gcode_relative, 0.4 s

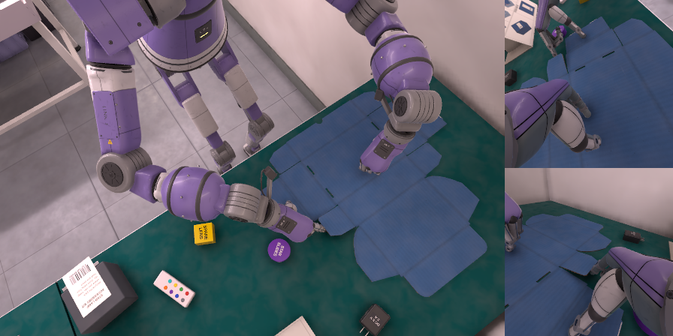R 553 -84 14, -10 42 -90, 98 20 -1, 65, tips 15 -8 124, 16 100 126, 6 44 74, -10 40 66. L 548 154 25, -5 30 -95, -16 94 31, 22, tips 15 -21 124, 15 -72 125, 6 -43 74, -10 -40 66. Base. Camera 674 -244 830, -36 16 -92, 61 79 -10

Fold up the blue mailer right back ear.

T1 G91 G1 X-0.2 Y-0.1 Z8.5 A4.1 B0.1 C-0.4 S64.9
T1 M100 (thumb) -0.1 1.0 0.7
T1 M100 (index) 1.1 0.2 0.0
T2 G91 G1 X0.0 Y0.0 Z0.0 A0.0 B0.0 C0.0 S35.7
